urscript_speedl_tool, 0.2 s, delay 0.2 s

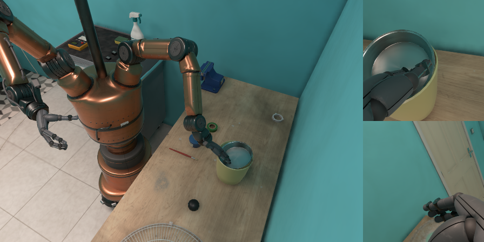R -342 562 480, 97 24 -6, -8 7 -99, 81, tips 13 -10 103, 18 89 104, 3 90 105, -11 90 102. L 149 891 566, -4 82 -57, -91 -27 -32, 22, tips 57 -73 73, 26 -105 95, 1 -111 100, -17 -105 95. Camera 1054, 0 73 68, 100 0 0

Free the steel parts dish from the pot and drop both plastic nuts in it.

speedl(in_tool([0.000, 0.000, 0.000, 0.00, 0.00, 0.00]), a=5) # right
rq_move(0) # right
set_thumb([0.000, 0.000, 0.000]) # right
set_index([0.000, 0.000, 0.000]) # right
set_middle([0.000, 0.000, 0.000]) # right
set_ring([0.000, 0.000, 0.000]) # right
speedl(in_tool([0.056, 0.023, -0.086, 0.00, 0.00, 0.00]), a=5) # left
rq_move(182) # left
set_thumb([0.000, 0.000, 0.000]) # left
set_index([0.000, 0.000, 0.000]) # left
set_middle([0.000, 0.000, 0.000]) # left
set_ring([0.000, 0.000, 0.000]) # left
